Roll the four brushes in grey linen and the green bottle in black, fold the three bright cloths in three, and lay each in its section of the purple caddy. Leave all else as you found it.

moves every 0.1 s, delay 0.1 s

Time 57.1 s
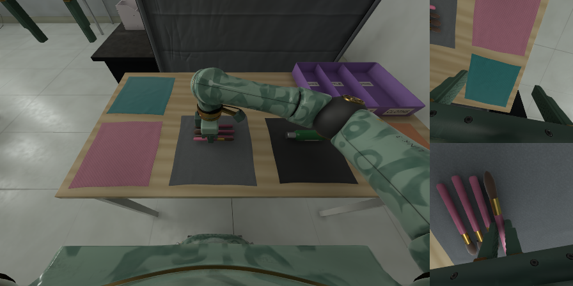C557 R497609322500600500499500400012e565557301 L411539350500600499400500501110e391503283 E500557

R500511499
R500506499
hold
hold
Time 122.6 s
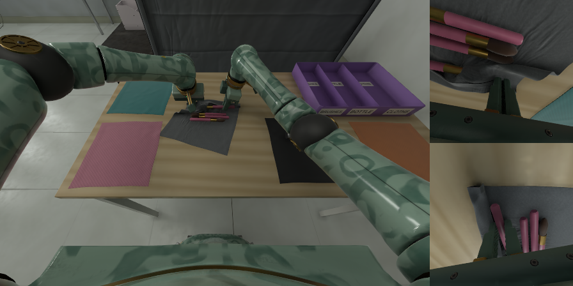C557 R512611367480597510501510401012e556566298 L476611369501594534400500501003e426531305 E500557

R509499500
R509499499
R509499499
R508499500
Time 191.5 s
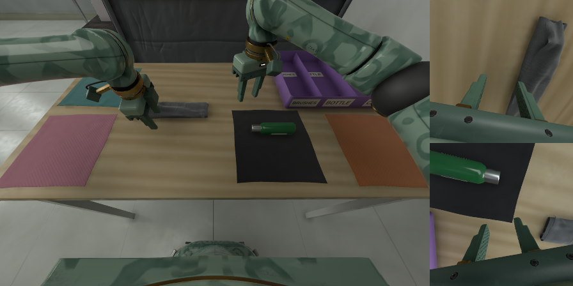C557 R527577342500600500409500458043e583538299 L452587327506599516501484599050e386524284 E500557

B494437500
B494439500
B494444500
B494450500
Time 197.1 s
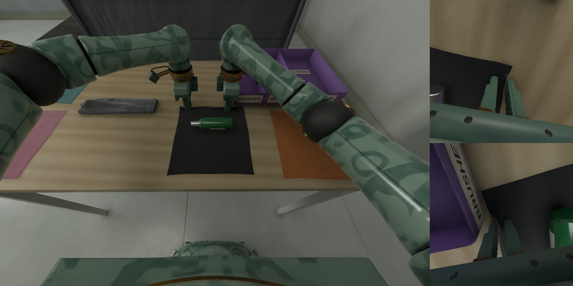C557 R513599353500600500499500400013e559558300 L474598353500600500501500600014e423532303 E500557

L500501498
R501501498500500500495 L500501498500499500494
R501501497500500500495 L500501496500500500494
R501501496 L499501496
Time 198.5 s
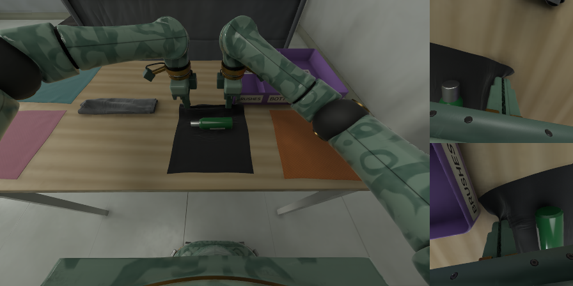C557 R513591348500600509499509400002e565557299 L475591348500600508501492600002e418528301 E500557

R501476477513501500500 L501476477513500500500
R501482473513500499500 L500482473513500500500e481479489
R501488471514500499500 L500488471514500500500
R501495472514500500500 L501496472514500500500
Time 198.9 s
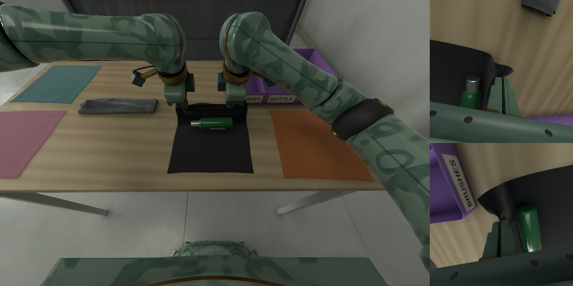C557 R513582337500595531499531405002e577555298 L475582337501595531501469595002e407517296 E500557

R501502474515501500500 L501503474515500500500
R501507479515501499500e509513494 L500507479516499501500
R501509482515500499500 L500509481516499501500
R501510483515500500500 L500510482515500501500
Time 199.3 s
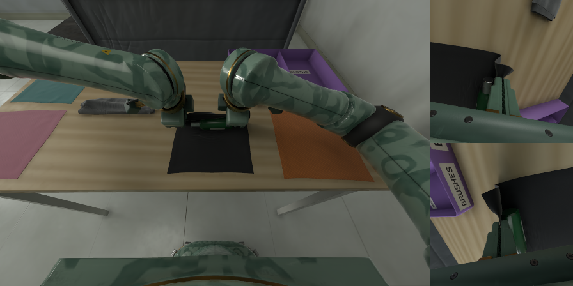C557 R513584327500585552499552415002e581560295 L475584327500585553501447585002e406516295 E500557

R501511484515501500500 L500510483514500500500
R500511486513501500500 L500511486512500500500
R500511488510500500500 L500512488511500500500
R501511491508500499500 L500511491508500500500
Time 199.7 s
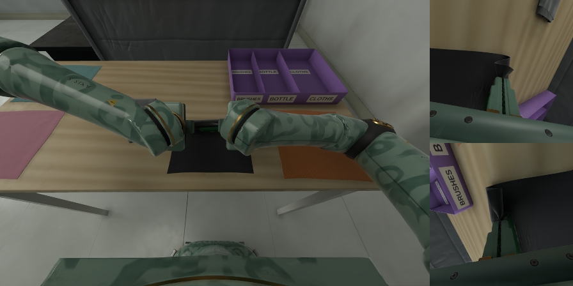C557 R513589321500574568499568426002e582566292 L475589321501574568501432574002e409520298 E500557

R501508494506500499500 L501508494506500500500
R500504497503500500500 L500504496
L500501498
hold
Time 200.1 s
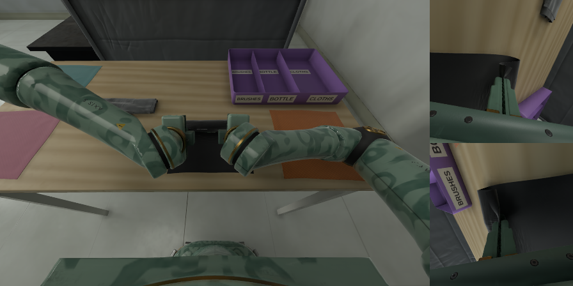C557 R513591319500570572499572430002e582569291 L475591319501570572501428570002e412522299 E500557

hold
hold
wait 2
R501501499500500500506 L499500500501500500510
R501502498500500500513 L500501499501500500514
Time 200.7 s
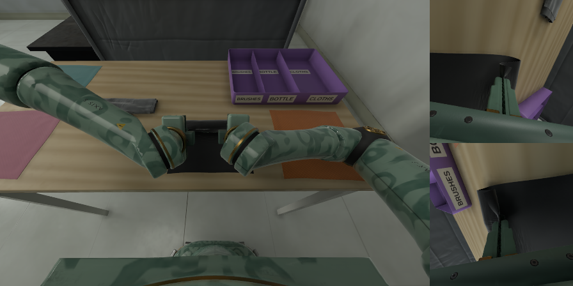C557 R513591319500570572499572430005e582569291 L475591319501570572501428570002e411523299 E500557

L500502498
R499501497 L500501496499500500500
R499501492498500500500 L500501492497500500500
R500500488496500500500e498492505 L500500489495500500500
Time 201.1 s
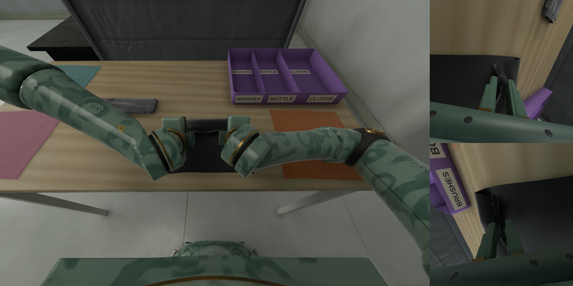C557 R513592318500570571499571430015e582569290 L475592318501570571501429570016e412523299 E500557

R500498487493500500500e499481511 L501498488493500500500
R499495487490500500504e499472514 L500496488490500500504
R499488489486500500500e500463515 L500488489487500501500
R500481492484499499500e502458513 L500481492485500501500
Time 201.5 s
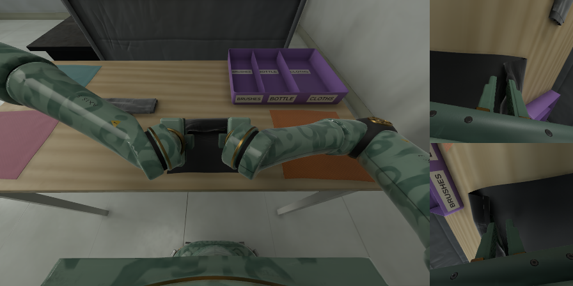C557 R513591313500577564499564423019e582562294 L475591313501577564501436577020e411520298 E500557

R500478496486499500500 L500479496486500500500
R500480499488500500500 L500481501488500499500
R500485503489500500500 L500484504490500499500
R499489505489500500500 L500489505490500500514
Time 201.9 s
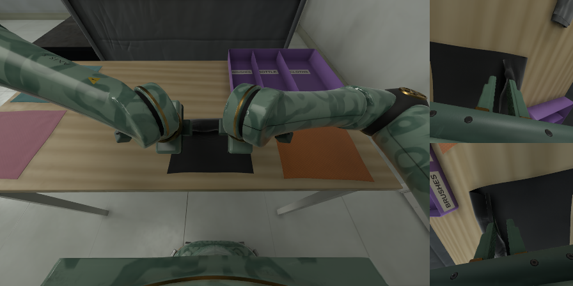C557 R513584312501588547499547412019e583548298 L475583312501588547501453588020e406513295 E500557

R497494507488500500500 L496495504490500500500
R493498509488500500500 L491499503489500500523
R488501512487499500500 L483501503489500500500
R483501515487499501500 L477502503489500500513
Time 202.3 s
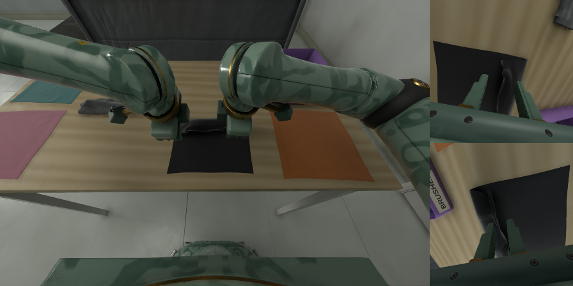C557 R511581316501596529499529404019e580545300 L472581314501595530501470595047e400513292 E500557

R478502518487500500500e474505505 L471504502489500500500
R477502518488500500500e470504505 L470505502490500501500
R485501511493500500500 L480503501494500501500
hold
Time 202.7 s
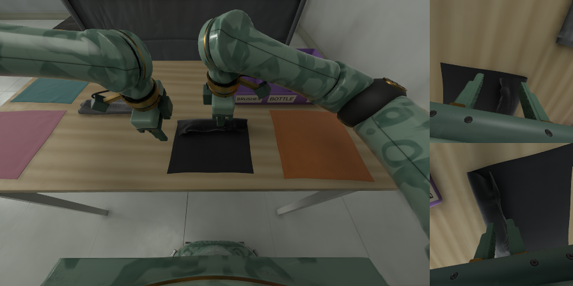C557 R504582323500599511499511401019e571546301 L462582315500599517501483599060e393516287 E500557

L500499499
hold
hold
hold
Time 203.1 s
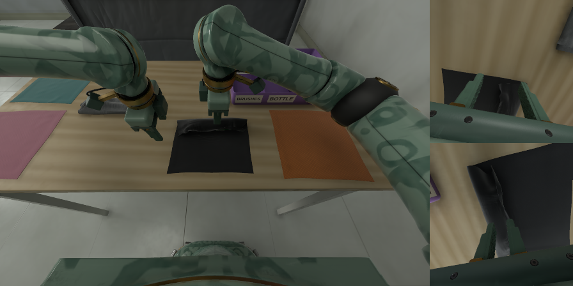C557 R502582324500599510499510401019e569546302 L460582315500599515501485599060e391516287 E500557

R508500486499500500500 L509501485498500500489
R515501472497500500503 L517502470497500500477
R518501466497500500500 L519503466496500500500
R519502464497500500500e522499495 L517505469495500500489
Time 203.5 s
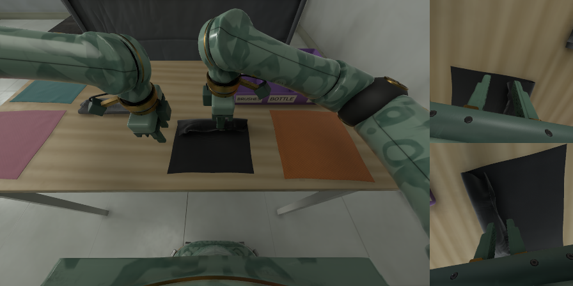C557 R505582318500600508499508400023e574546301 L463583309500599513501487599037e394515288 E500557

R520505462496500500500e523502494 L514506474495500500500
R522509460496500500500e524503493 L512507478496500500500
R521511462496500499500e521505492 L511507481496500500500
R517513466496500499500 L509508483
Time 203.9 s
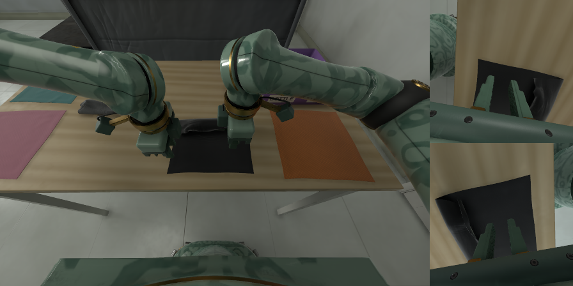C557 R515585300500600503499503400022e586546297 L470586296500600506501494600026e400514292 E500557

R512514474 L507510485498500499500
R508514483 L506512488497500499496
R504514490 L505513491497500500500
R502514493 L504513493498500500500
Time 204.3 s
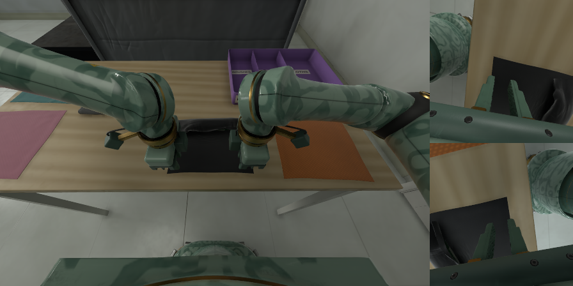C557 R519591290500600501499501400022e590551295 L473591290500600501501499600022e404517295 E500557

R501509496 L502508496
hold
L500500499
hold
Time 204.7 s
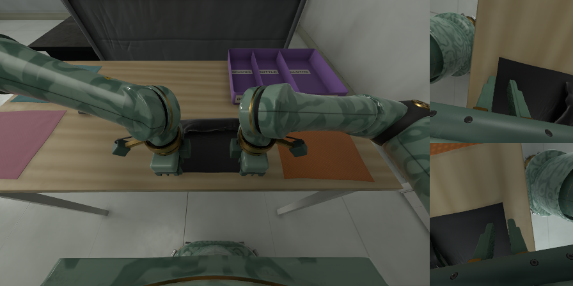C557 R520595289500600500499500400022e590553294 L474594289500600500501500600022e405519295 E500557

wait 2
R500502500 L500502500
R500506500 L500505500500500500503
R500507500 L500507500
R500507500500500500503 L500506501
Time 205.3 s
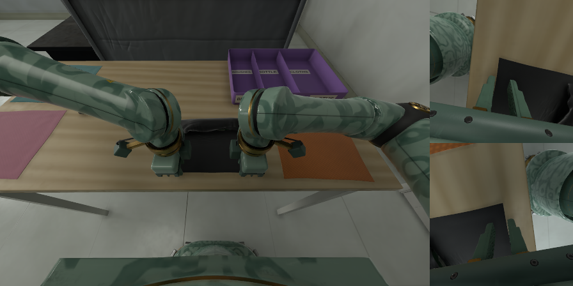C557 R520597289500600500499500400022e590555294 L474596289500600500501500600025e405520296 E500557

R500507500 L500506501
R500506501500500500496 L500506500500500500497
R500504501 L500504501
R500501501500500500497 L500501501500500500493
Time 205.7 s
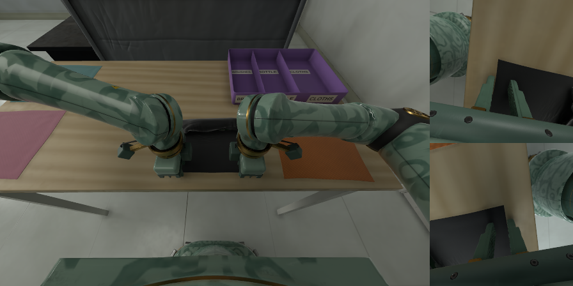C557 R520599290500600500499500400022e590557293 L474598290500600500501500600022e405522296 E500557

R500501502 L500501501
R500501502500500500496 L500501501500500500497
R500501502 L500501502
R500501502501500500497 L500501502500500500497
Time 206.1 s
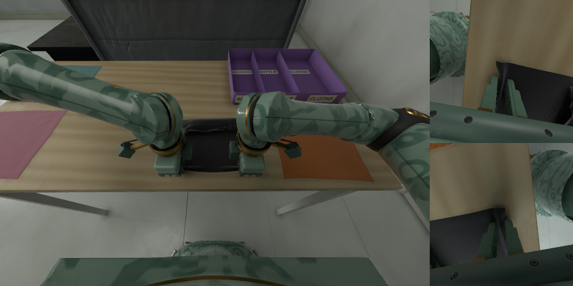C557 R520599290500600500499500400015e590557293 L474598291500600500501500600015e405522296 E500557

R500501502 L500501502
R500501502500500501494 L499501502500500500494
R500501503500500501494e500506498 L499501503500500500494
R500501504500500500495e500505499 L500501503
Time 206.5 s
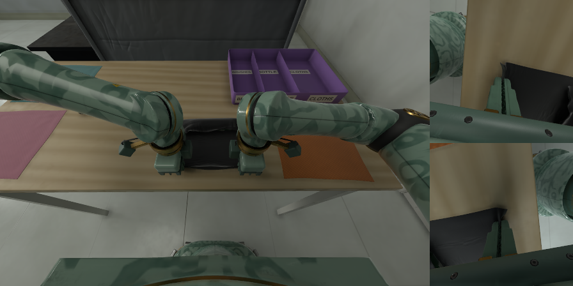C557 R520599291500600500499500400003e590558293 L474598292500600500501500600003e404522296 E500557

R500501503 L500501503
hold
hold
hold
hold
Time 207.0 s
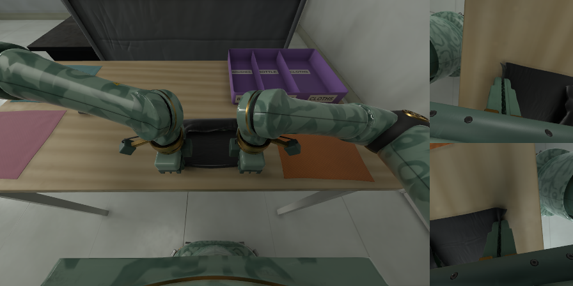C557 R520599292500600500499500400002e590558293 L474598292500600500501500600003e405522296 E500557

hold
R500492503 L500493502499500500500
R500482507499500500500 L500482505
R500470509497500500500 L499469508498500500500
R500461510497500500500e498468509 L499461511497500500500
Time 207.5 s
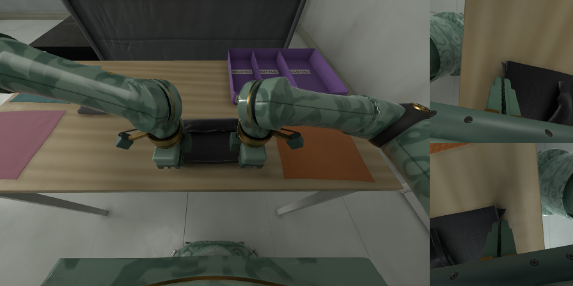C557 R520594294500600499499499400002e590554293 L474593293500600499501501600003e404520295 E500557

R500458517497499500500e497467508 L500458518496500500500
R500459525496499500500e496468506 L500460524496500500500
R499463532495500500500e492472506 L499464532496500501500
R499469538496500500500e488478506 L499469539496500501500
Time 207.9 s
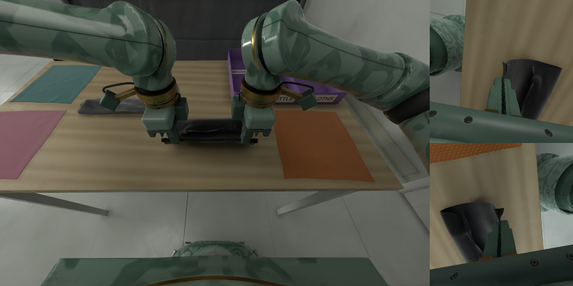C557 R520574305500600492499492400002e588538298 L474574305500600493501507600003e404508292 E500557

R499479544496500500500 L499478545495500500500
R499488548496500500500e483484506 L499487548495500500500
R499498548496500500500 L499498547496500500500
R499507546497500500500 L499507546496500501500
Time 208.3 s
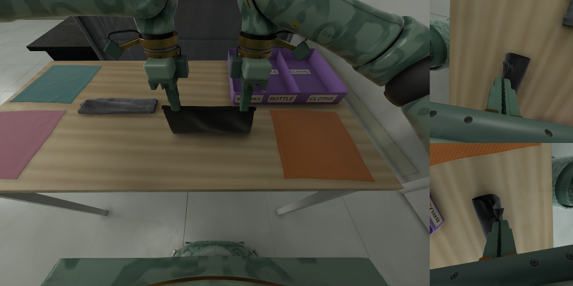C557 R519568323500599485499485401002e583532300 L474567323500599486501514599003e409508294 E500557

R499517541497500500500 L499517541496499501500
R499524536496500500500 L499524536496499500500
R499528528496500500500 L499529528497500500500
R500530521497500499500 L499530521497500501500
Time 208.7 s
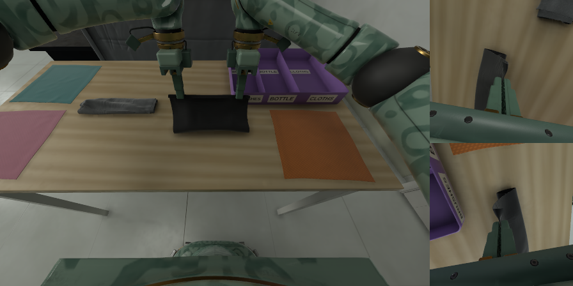C557 R519576341499597477499477403002e569536303 L474576341500597477501523597003e423518301 E500557

R500530513498500499500 L499529513497500501500
R500529506498500500500 L500528507498500500500
R500525501497500500500 L500525502498500500500
R500521499497500500500 L500520499498500500500
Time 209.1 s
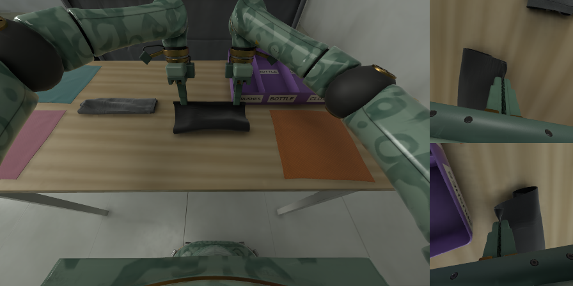C557 R519588345499596473499473404002e563543303 L473588345500596472501528596003e429527303 E500557

R500516497498500500500 L500516497498500501500
R500512496 L500512496
R500507497499500499500 L500507497
hold
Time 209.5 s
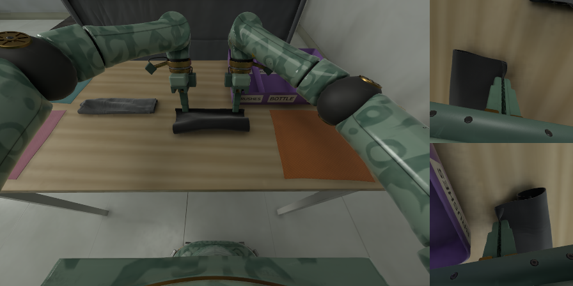C557 R519594344499596471499471404002e562546302 L473593344499596470501530596003e430530304 E500557

R500499499500500500500
R500499499 L500499499
hold
hold
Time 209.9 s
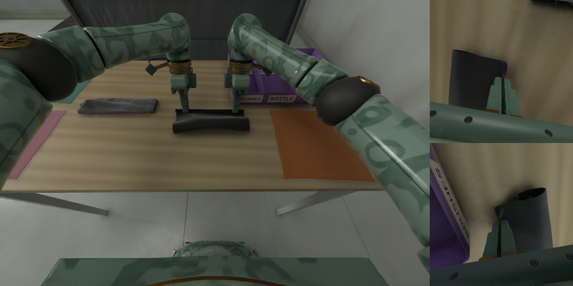C557 R519594344500595470499470405002e562546302 L473593344499596471501529596003e429530304 E500557

hold
hold
R500500500502500500510 L500500499502500500506
R500500500505500500514e507507498 L500501500504500499513
R501500500506500500500 L500500500505500499500
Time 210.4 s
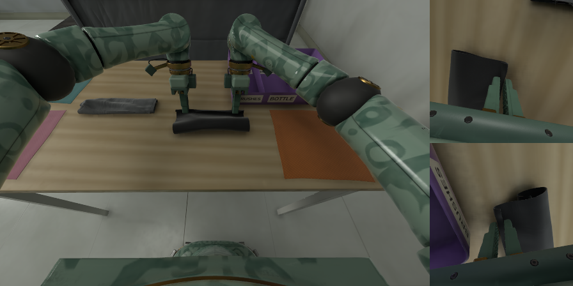C557 R519594344500596472499472404016e562546302 L473594344499596473501527596016e429530303 E500557

R501501501506500500500 L500500501506500500500
R501501504509501500500 L500501504510500501500
R500500507513501500500 L500500507514500500500
R500498508515500500500 L500498508515500500500
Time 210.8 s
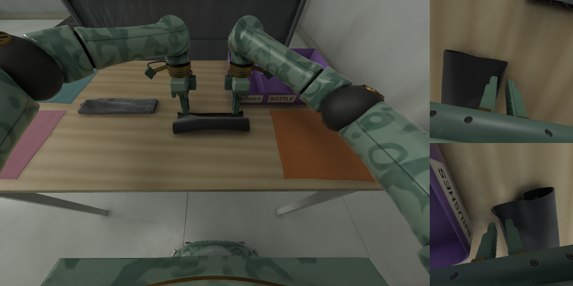C557 R519595346500599485499485401016e566550301 L473594345499599485501515599016e424529303 E500557

R500495506514500500500 L500495506513500500503e487491496
R501487503510500500500 L501487503509500500500
R500479500505500500504 L500478500506500500500
R500472494503500500500 L500472494504500500500
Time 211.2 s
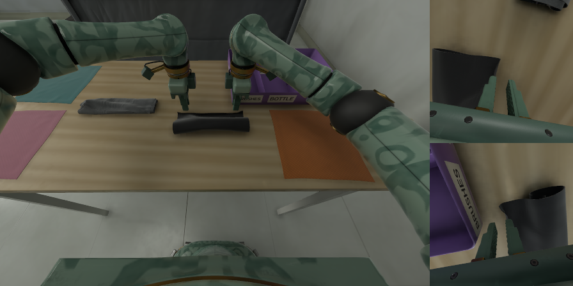C557 R519590348500600503499503400016e572550300 L473589348500600503501497600019e418524301 E500557

R498470489503500500500 L499471488503500500516
R492478484501500500500 L494480478503500500500
R484488482 L487491469503500500515
R475494482498500500500 L480497463502500500500
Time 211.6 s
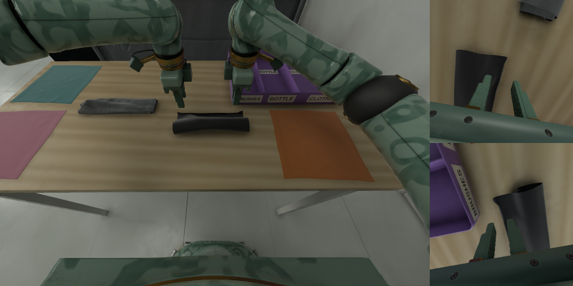C557 R516581342500600505499505400020e574544301 L471581339500600508501492600050e409518297 E500557

R472497482498500500500 L478498460502500500513
R476500484498500500500e483500502 L480500461
R480503487498500500500 L483502464500500500512
R483507489498500500500 L485505467
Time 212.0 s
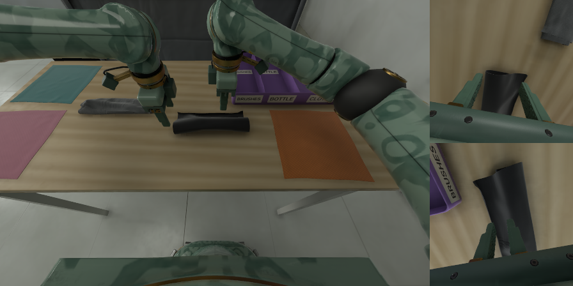C557 R505581336500600502499502400020e567543302 L462581323500599511501489599075e396516290 E500557

R487509491498500500500 L486506471
R493505494 L491504482
hold
R500500500
